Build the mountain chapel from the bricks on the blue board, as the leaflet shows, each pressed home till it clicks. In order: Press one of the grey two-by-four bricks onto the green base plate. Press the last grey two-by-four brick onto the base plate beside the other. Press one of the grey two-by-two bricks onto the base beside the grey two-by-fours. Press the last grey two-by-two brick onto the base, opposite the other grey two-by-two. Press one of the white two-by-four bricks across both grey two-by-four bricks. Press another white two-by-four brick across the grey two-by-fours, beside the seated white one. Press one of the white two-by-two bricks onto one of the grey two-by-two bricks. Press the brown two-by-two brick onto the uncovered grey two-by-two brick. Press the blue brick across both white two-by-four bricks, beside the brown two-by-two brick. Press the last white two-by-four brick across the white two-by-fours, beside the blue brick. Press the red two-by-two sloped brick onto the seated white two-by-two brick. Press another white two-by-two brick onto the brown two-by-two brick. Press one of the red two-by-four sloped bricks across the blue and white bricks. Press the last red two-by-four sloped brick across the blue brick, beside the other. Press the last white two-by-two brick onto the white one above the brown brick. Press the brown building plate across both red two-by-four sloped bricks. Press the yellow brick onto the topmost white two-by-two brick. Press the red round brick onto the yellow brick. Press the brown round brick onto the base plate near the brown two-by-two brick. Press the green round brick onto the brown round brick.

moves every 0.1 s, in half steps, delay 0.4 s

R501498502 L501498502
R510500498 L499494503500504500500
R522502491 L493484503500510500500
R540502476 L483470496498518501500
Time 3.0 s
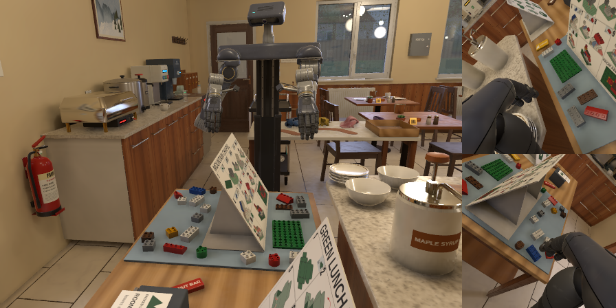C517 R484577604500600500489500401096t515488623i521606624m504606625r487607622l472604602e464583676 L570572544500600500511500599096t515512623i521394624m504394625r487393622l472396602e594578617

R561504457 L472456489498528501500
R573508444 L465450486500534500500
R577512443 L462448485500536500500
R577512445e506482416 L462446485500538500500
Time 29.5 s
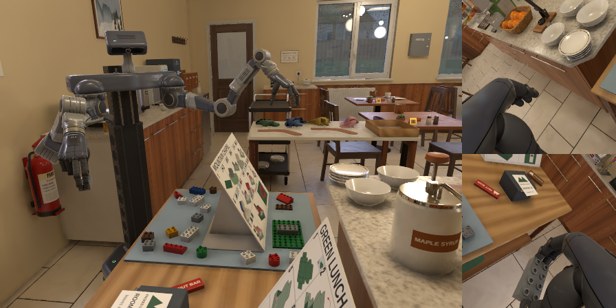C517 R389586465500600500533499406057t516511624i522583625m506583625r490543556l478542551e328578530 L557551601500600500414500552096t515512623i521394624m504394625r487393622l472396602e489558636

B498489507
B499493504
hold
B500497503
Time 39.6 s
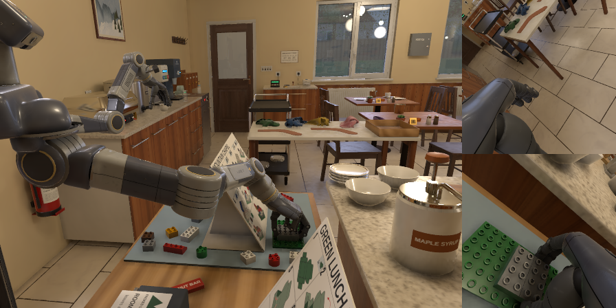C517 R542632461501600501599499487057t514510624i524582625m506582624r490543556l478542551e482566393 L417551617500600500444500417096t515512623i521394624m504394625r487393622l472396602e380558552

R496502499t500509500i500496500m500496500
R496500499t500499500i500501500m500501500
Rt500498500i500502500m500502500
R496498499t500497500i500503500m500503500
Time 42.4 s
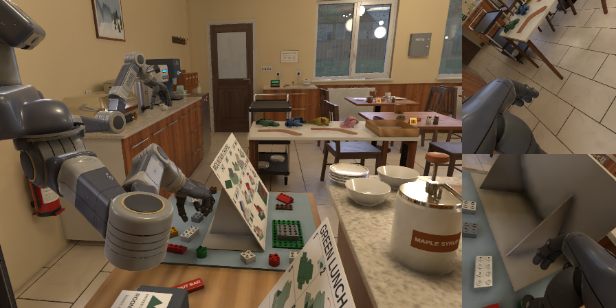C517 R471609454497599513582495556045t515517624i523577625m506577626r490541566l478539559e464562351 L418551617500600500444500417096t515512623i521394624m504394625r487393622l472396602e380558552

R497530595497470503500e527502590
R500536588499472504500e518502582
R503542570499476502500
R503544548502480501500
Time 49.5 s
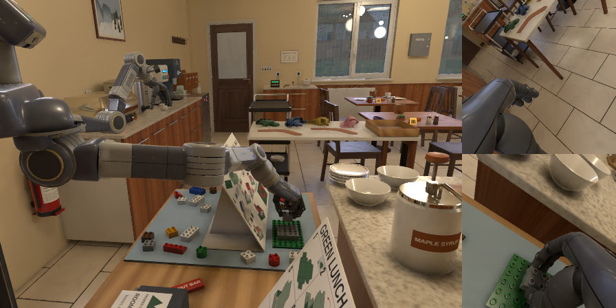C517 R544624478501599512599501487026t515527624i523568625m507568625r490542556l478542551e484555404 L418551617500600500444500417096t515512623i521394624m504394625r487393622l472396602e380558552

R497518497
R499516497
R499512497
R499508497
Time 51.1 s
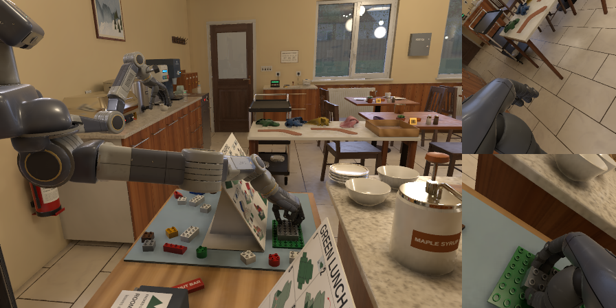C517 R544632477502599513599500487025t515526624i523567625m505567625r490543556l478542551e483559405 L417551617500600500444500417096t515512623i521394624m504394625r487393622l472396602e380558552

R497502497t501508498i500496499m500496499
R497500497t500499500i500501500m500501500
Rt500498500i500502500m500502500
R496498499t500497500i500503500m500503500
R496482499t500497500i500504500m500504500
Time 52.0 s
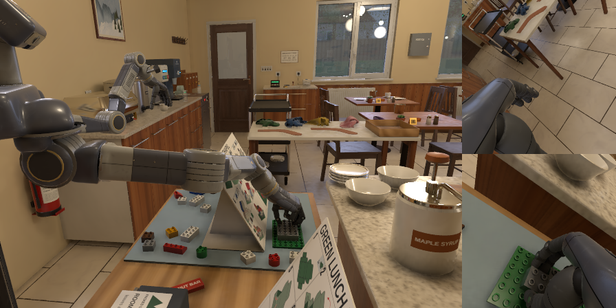C517 R544632477501599512599500487031t515523624i524569625m506569625r490543556l478542551e483559405 L418551618500600500444500417096t515512623i521394624m504394625r487393622l472396602e380558552

R490430475498462499500m500501500r500498505e499464446
R488434465500464500500r500500503l501499504
R484442457500464500500r500500502l500500502
R481450450500462500500
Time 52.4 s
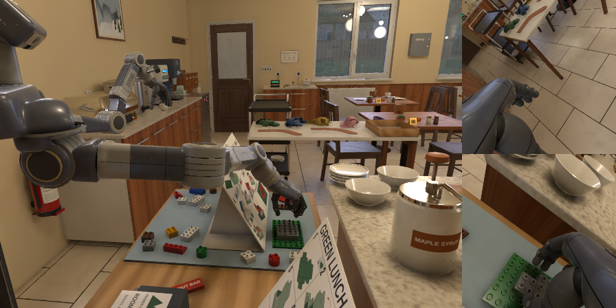C517 R544619476500599512600500502044t515517624i524576625m506576625r490542560l478540555e484551396 L418551618500600500444500417096t515512623i521394624m504394625r487393622l472396602e380558552

R477456444500462500500l500500501
R474464440500462500500r500499501e475492430
R473468438500462500500e472498433
R468472438498462499500
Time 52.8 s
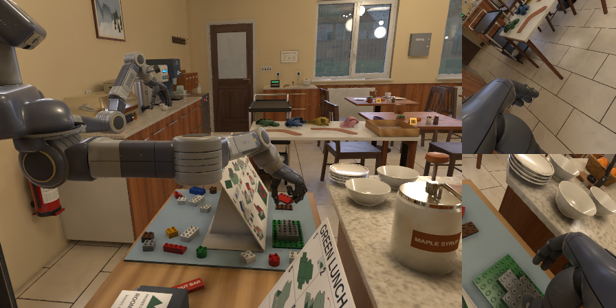C517 R541605468497599510595500530045t515516624i524576625m506577625r490541565l479539559e481545381 L418551617500600500444500417096t515512623i521394624m504394625r487393622l472396602e380558552

R466474439498462499500
R463476441500462500500
R458476443500462500500
R454476446498462499500e469512458
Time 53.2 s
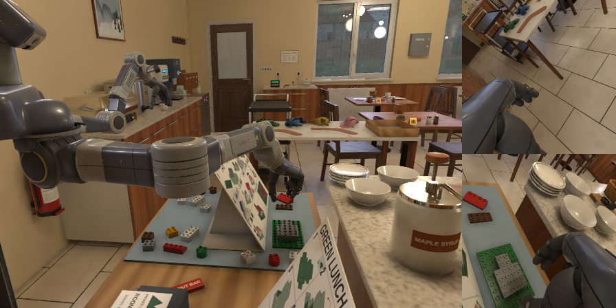C517 R535597454495599509583499556045t515516624i524577625m506577625r490540566l478539560e475545365 L418551617500600500444500417096t515512623i521394624m504394625r487393622l472396602e380558552

R451476449498462499500e473504466
R447476454500462500500
R444476457500464500500
R441478460498462499500
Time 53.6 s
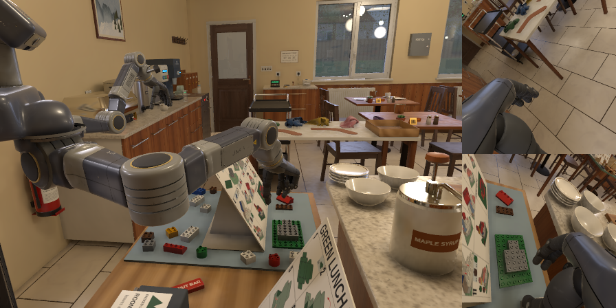C517 R528592443494600507566498575045t515516624i524577625m506577625r490540566l478539560e469548355 L418551617500600500444500417096t515512623i521394624m504394625r487393622l472396602e380558552

R442482467498464499500e479508481
R462488481499478502500e487502489
R486496492
hold
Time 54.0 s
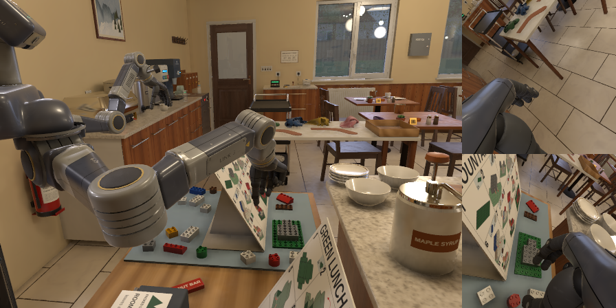C517 R515586432494600505539498592045t515516624i524576625m506577625r490540566l478539560e460552345 L418551617500600500444500417096t515512623i521394624m504394625r487393622l472396602e380558552

hold
hold
hold
R468492490499484497500
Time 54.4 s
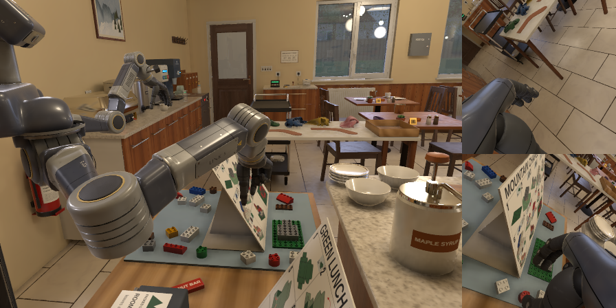C517 R509584428494600504526498596045t515516624i524577625m506577625r490540566l478539560e458552344 L418551617500600500444500417096t515512623i521394624m504394625r487393622l472396602e380558552

R439488481499468497500
R428490481501464498500e479510483
R424494486501462498500e482508486
R423498494499462497500e487512490
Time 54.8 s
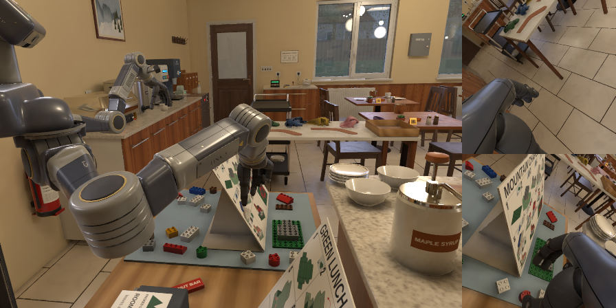C517 R508584428493600503525499597045t515516624i524577625m506577625r490540566l478539560e458552343 L418551617500600500444500417096t515512623i521394624m504394625r487393622l472396602e380558552

R425504499500462500500e494512498
R427510506500462500500e495514496
R428514509501464498500
R428518513501464498500
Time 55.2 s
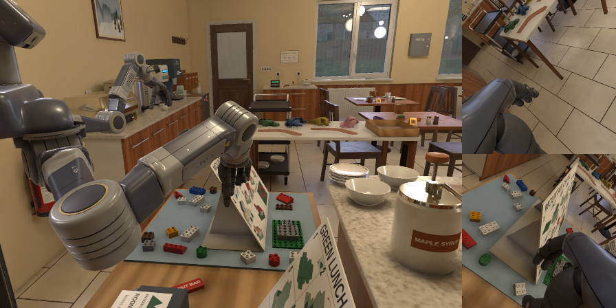C517 R492582424495600501497498600045t515516624i524576625m506577625r490540566l478539560e453555340 L418551617500600500444500417096t515512623i521394624m504394625r487393622l472396602e380558552

R430520516500462500500
R432522521498462499500e519510516
R432524525500462500500e522508519
R435526529501462498500
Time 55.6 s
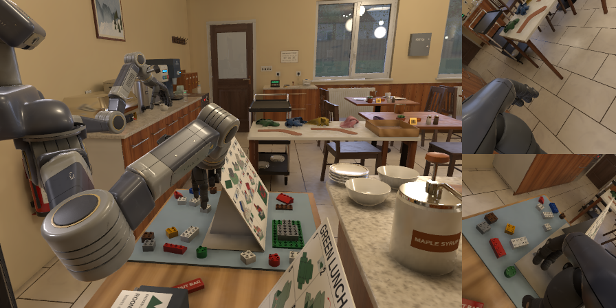C517 R477585426496600500469499595045t515516624i524577625m506577625r490540566l478539560e452559340 L418551617500600500444500417096t515512623i521394624m504394625r487393622l472396602e380558552

R439528530501464498500
R442530533501464498500
R443530536500462500500e545512545
R446532539500462500500e548508553
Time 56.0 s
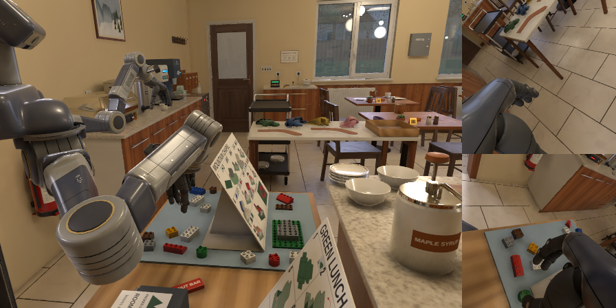C517 R464590430497600499446499584045t515516624i524577625m506577625r490540566l478539560e455560342 L418551617500600500444500417096t515512623i521394624m504394625r487393622l472396602e380558552

R451536543501464498500e548510559
R456540543503464499500
R461542541502464501500
R466548538502464501500
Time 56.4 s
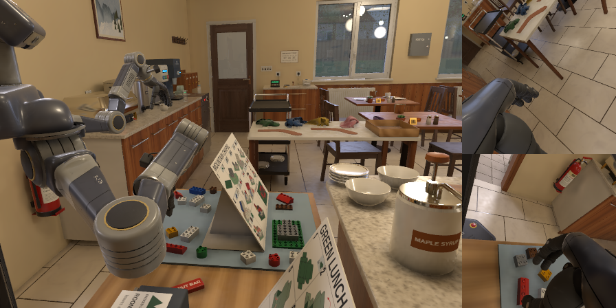C517 R451596437499600498424500565045t515516624i524577625m506577625r490540566l478539560e463564351 L418551617500600500444500417096t515512623i521394624m504394625r487393622l472396602e380558552

R470556533503462499500
R477560527503462499500e519522561
R484562519501466498500e512520556
R489556511500470500500e507520543
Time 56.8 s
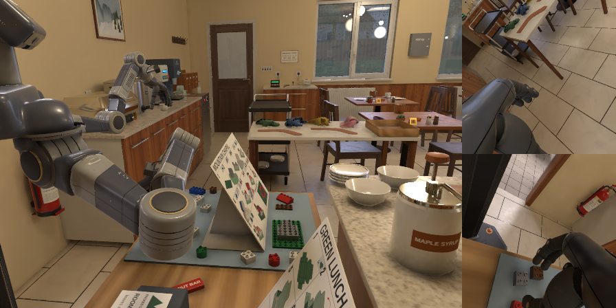C517 R441605447499600498409500541045t515516624i524577625m506577625r490540566l478539560e473567365 L418551617500600500444500417096t515512623i521394624m504394625r487393622l472396602e380558552

R494546504502476501500e503514531
R497532501503486499500e500512517
R498522499501494498500
R499510497500498500500
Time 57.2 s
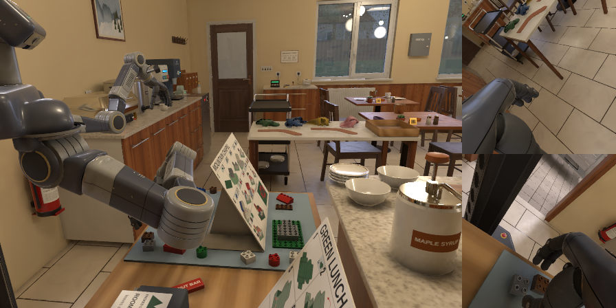C517 R436619454500600499401501514045t515516624i524577625m506577625r490540566l478539560e477573380 L418551618500600500444500417096t515512623i521394624m504394625r487393622l472396602e380558552

hold
hold
R499512502502500501500
R499524504t500503500i500498500m501498500
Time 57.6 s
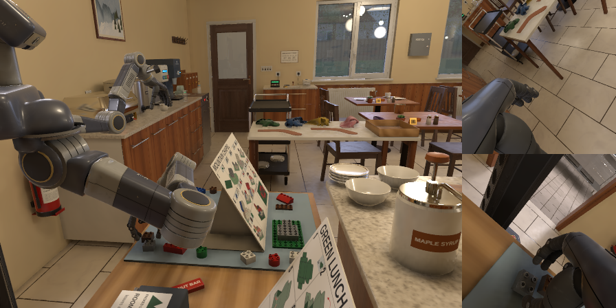C517 R435627455501600499400501501045t515516624i524577625m506577625r490540566l478539560e477576384 L418551617500600500444500417096t515512623i521394624m504394625r487393622l472396602e380558552

R497524501t500507500i500497500m500497500r500500499l500500499
R498518499t500503500r500501500l501500500
R498512499t500509500i500490500m500490500
R500506500t500510500i500489500m500489500
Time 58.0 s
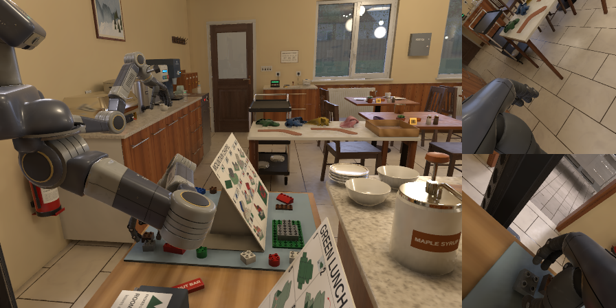C517 R435629455500600500400500501045t515516624i524576625m506577625r490540566l478539560e476577384 L418551617500600500444500417096t515512623i521394624m504394625r487393622l472396602e380558552

Ri500489500m500489500
R499500497t500502499i500499499m500498499
Rt501515496i499493498m500493497r500500498l500500498
Rt503528490i498488496m500488494r500500497l500500497
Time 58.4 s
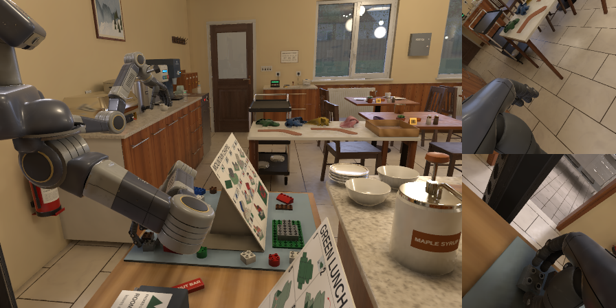C517 R435633455500600500400500501035t515522624i524572625m506572625r490540566l479539560e476579384 L418551617500600500444500417096t515512623i521394624m504394625r487393622l472396602e380558552

Rt503531489i498486496m499486494
Rt503532488i498484495m499484493r500500497l501500497
R499490497t503531489r500500497
R499472497l501501498
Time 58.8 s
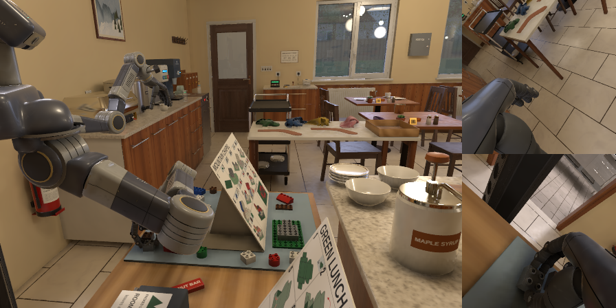C517 R435633455500600500400500501028t515525624i524567625m506567625r490541566l479539559e476579384 L418551618500600500444500417096t515512623i521394624m504394625r487393622l472396602e380558552

R500454496500506500500r500500497l500500498e507480494
R501444492500520500500e505472476
R503440486500530500500m499484494r500501497l500500498
R506442479503534499500
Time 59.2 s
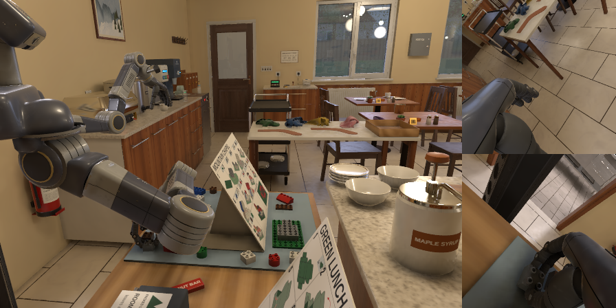C517 R435632455500600500400500501026t515526624i524567625m506567625r490540562l479539556e476579384 L418551617500600500444500417096t515512623i521394624m504394625r487393622l472396602e380558552

R512446475503536499500
R517450472503538499500r499501498l500501499
R522454472503538499500
R528458472503536499500e471480442
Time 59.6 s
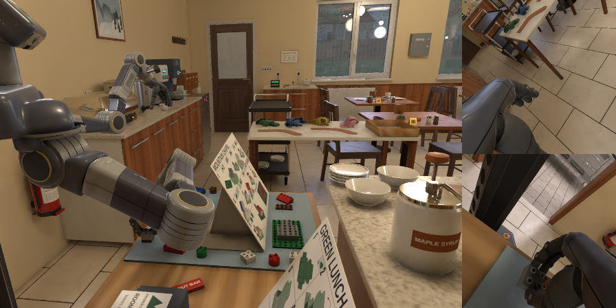C517 R436619453500600500402500517026t515526624i524567625m506567625r490541558l479540553e476573375 L418551618500600500444500417096t515512623i521394624m504394625r487393622l472396602e380558552

R534462473503536499500t504531488r500501499l500501499e469480443
R538466474503538499500e465486448
R544472476502538501500e464492454
R547476478502536501500e467492459
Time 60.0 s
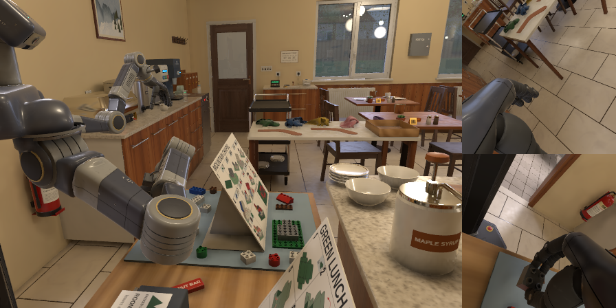C517 R440610448502600502409501542026t515526624i524567625m506567625r490542557l479541552e471571364 L418551617500600500444500417096t515512623i521394624m504394625r487393622l472396602e380558552

R549480478503536499500e466494461
R551482479503538499500e466494465
R553484480503538499500
R555486480503536499500
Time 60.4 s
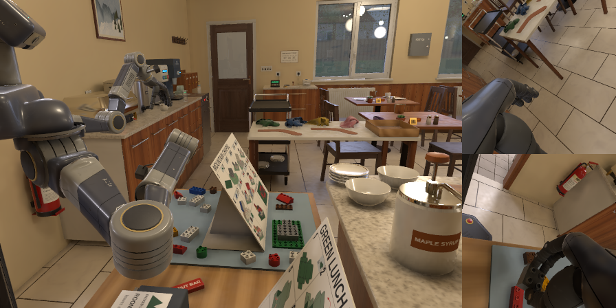C517 R450601442503600504427500568026t516526624i524567625m506567625r490543556l478541551e461567350 L418551617500600500444500417096t515512623i521394624m504394625r487393622l472396602e380558552

R554488482504536500500
R554490482504538500500
R554490482502538501500e482492485
R554490482502536501500e487488489
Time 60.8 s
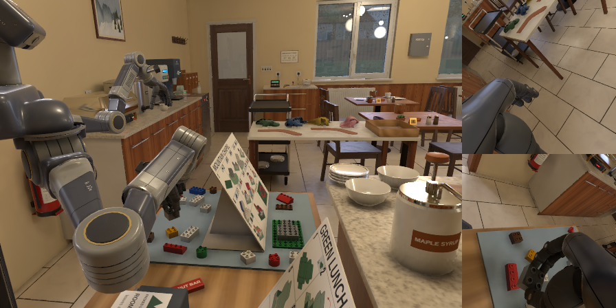C517 R460598438504600505447498585026t516526624i524567625m506567625r490543556l478541551e455566344 L418551617500600500444500417096t515512623i521394624m504394625r487393622l472396602e380558552

R553490484504536501500e488492491
R555492485504538501500e490492492
R541494488502528501500
R517496494500512500500
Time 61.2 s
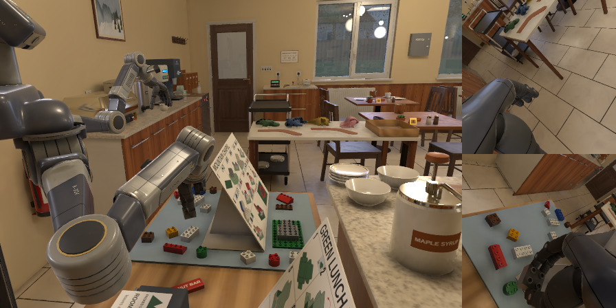C517 R473596435505600506473496596026t516526624i524567625m506567625r490543556l478541551e450566340 L418551617500600500444500417096t515512623i521394624m504394625r487393622l472396602e380558552

hold
hold
R496498499501500498500
hold
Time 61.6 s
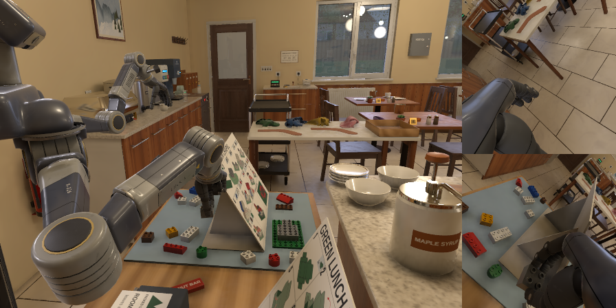C517 R484594432505600507498494600026t516526624i524567625m506567625r490543556l478541551e447564338 L418551617500600500444500417096t515512623i521394624m504394625r487393622l472396602e380558552

R498500499
R512498496500508500500
R534494490501524503500
R551490485501534503500
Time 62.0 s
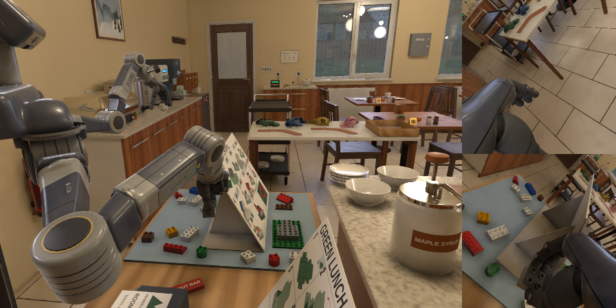C517 R485594432506600506500494600026t516526624i524567625m506567625r490543556l478541551e447564338 L418551617500600500444500417096t515512623i521394624m504394625r487393622l472396602e380558552

R555488485501538503500
R554488487501538503500e510476502
R556490489502538501500e513476505
R555496496502536501500e518480509
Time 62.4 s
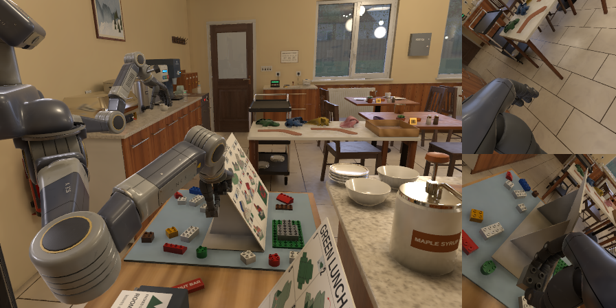C517 R490593430506600506512493599026t516526624i524567625m506567625r490543556l478541551e447563338 L418551617500600500444500417096t515512623i521394624m504394625r487393622l472396602e380558552

R554502504501536503500
R554510510501538503500
R549518517501538503500
R544524524499538502500
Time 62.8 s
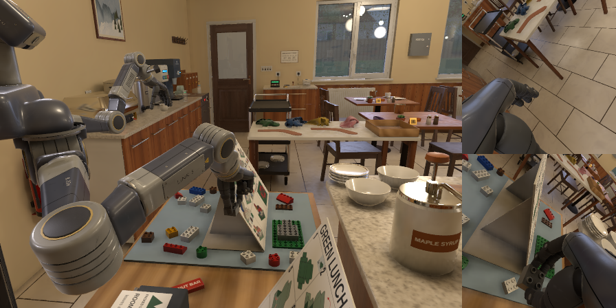C517 R503591428505600506540493591026t516526624i524567625m506567625r490543556l478541551e450559338 L418551617500600500444500417096t515512623i521394624m504394625r487393622l472396602e380558552

R541528527499538502500e540486530
R539530528499536502500
R537530527499536502500
R536532529499538502500
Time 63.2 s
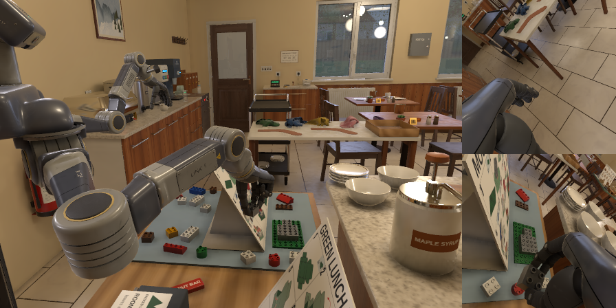C517 R513594430504600505561494579026t516526624i524567625m506567625r490543556l478541551e455557341 L418551617500600500444500417096t515512623i521394624m504394625r487393622l472396602e380558552

R534534528499538502500
R534534528499538502500
R532536529499538502500e540508558
R532536529497538501500
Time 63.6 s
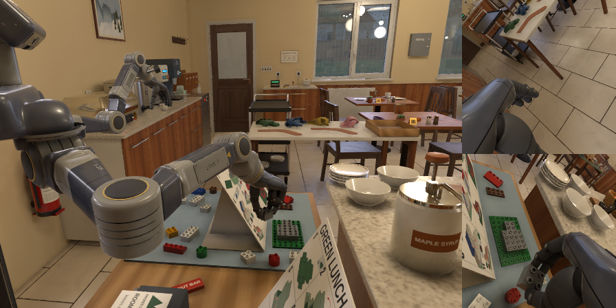C517 R523600436503600503581496558026t516526624i524567625m506567625r490543556l478541551e463555349 L418551617500600500444500417096t515512623i521394624m504394625r487393622l472396602e380558552

R532538529497538501500
R530538529499536502500
R527540525499536502500
R522538521498534499500
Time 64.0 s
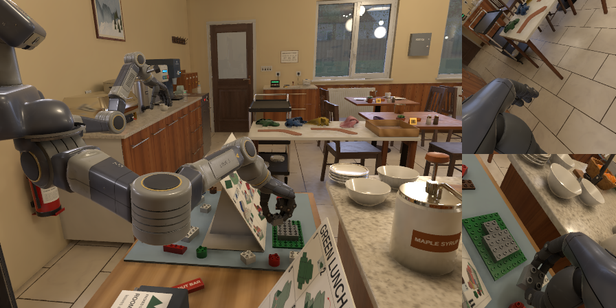C517 R531609443501600502595498533026t516526624i524567625m506567625r490543556l478541551e472557360 L418551617500600500444500417096t515512623i521394624m504394625r487393622l472396602e380558552

R517534517498528499500e514512553
R511526511500520500500e509506538
R505516504501512498500
R500508500501508498500
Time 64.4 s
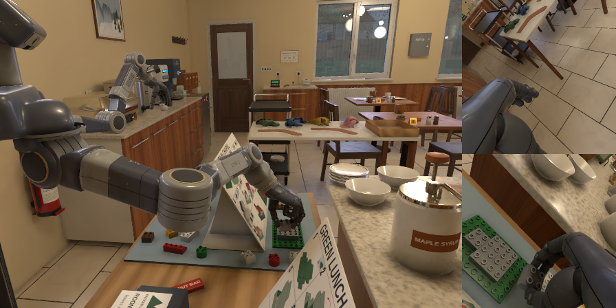C517 R538617449499600501600501505026t516526624i524567625m506567625r490543556l478541551e479561375 L418551617500600500444500417096t515512623i521394624m504394625r487393622l472396602e380558552

hold
hold
hold
R498504499500498500500
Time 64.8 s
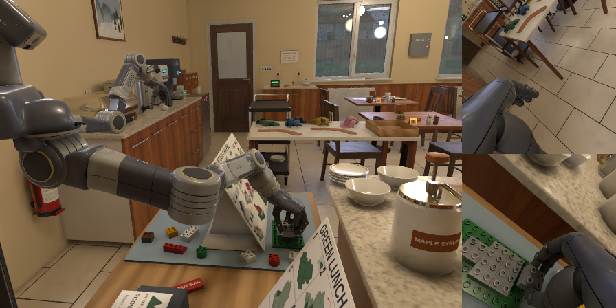C517 R541624452500600500599500488026t516526624i524567625m506567625r490543556l478541551e481563383 L418551617500600500444500417096t515512623i521394624m504394625r487393622l472396602e380558552

R497510497
R497516497
R498520499
R498518499
R498514499
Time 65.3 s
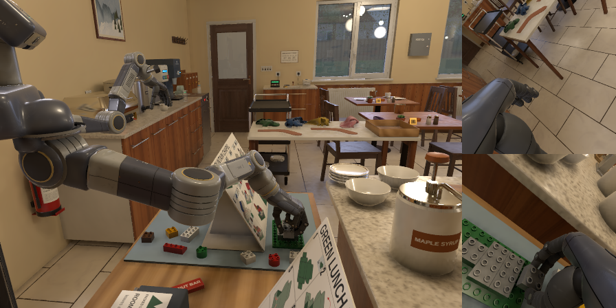C517 R541625452500600500599500487026t516526624i524567625m506567625r490543556l478541551e481564383 L418551617500600500444500417096t515512623i521394624m504394625r487393622l472396602e380558552

R500510500
R498508499
R498504499
R498504499
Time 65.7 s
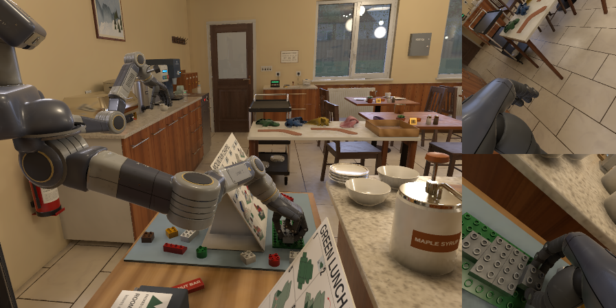C517 R541629452500600500599500487026t516526624i524567625m506567625r490543556l478541551e480566384 L418551617500600500444500417096t515512623i521394624m504394625r487393622l472396602e380558552

R498508499
R498516499
R498522499
R498524499
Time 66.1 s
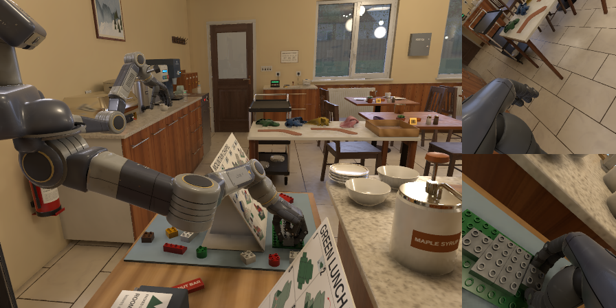C517 R541631452500600500599500487026t516526624i524567625m506567625r490543556l478541551e480567384 L418551617500600500444500417096t515512623i521394624m504394625r487393622l472396602e380558552

R498522499
hold
hold
hold
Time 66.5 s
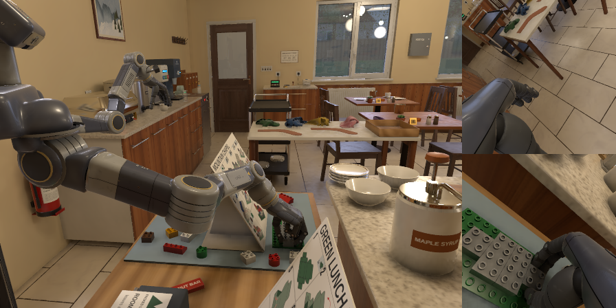C517 R541632452501600501599499487025t516526624i524567625m506566625r490543556l478541551e480568384 L418551617500600500444500417096t515512623i521394624m504394625r487393622l472396602e380558552

R496512499e502498505
R496506499t502524493i498488497m500489496
R498502499t500508498i499496499m500496499
R496500499t500499500i500501500m500501500
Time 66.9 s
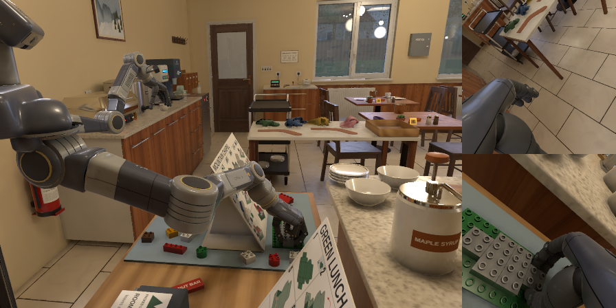C517 R541632452501600501599499487025t515526624i524566625m506566625r490543556l478541551e480568384 L418551617500600500444500417096t515512623i521394624m504394625r487393622l472396602e380558552

Rt500498500i500502500m500502500
R496498499t500497500i500503500m500503500
R498482499t500496500i500504500m500504500
R496462494500498500500t500495500i500505500m500505500r500498502l500499502
